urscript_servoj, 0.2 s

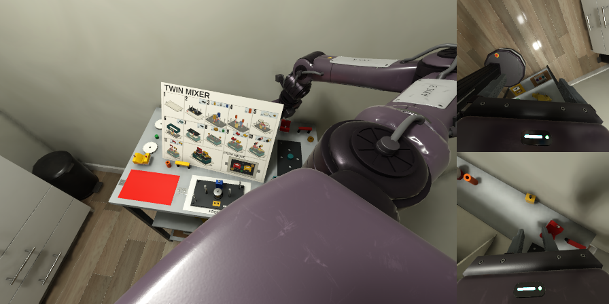R joints 91 102 -114 93 -51 -7 101, 358 -610 93, 25 -14 -96, -37 -93 4, 36. L joints 108 78 -112 132 -84 0 53, 339 300 193, 0 1 -100, 100 0 0, 110. Torso joints 838. Base. Head -46 56. Camera 103 -53 687, 39 -41 -83, -72 -69 0
servoj([1.5899, 1.7733, -1.9924, 1.6262, -0.8971, -0.1266, 1.7691]) # right
rq_move(171) # right
servoj([1.8867, 1.3579, -1.9577, 2.2981, -1.4718, -0.0069, 0.9262]) # left
rq_move(0) # left
set_torso([0.838])
set_base([0.000, 0.000, 0.0000])
set_head([-0.8071, 0.9689])

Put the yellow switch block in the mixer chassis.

servoj([1.5889, 1.7084, -2.0134, 1.5865, -0.8546, -0.1741, 1.9495]) # right
set_base([0.000, 0.000, 0.0002])
set_head([-0.8042, 0.9686])
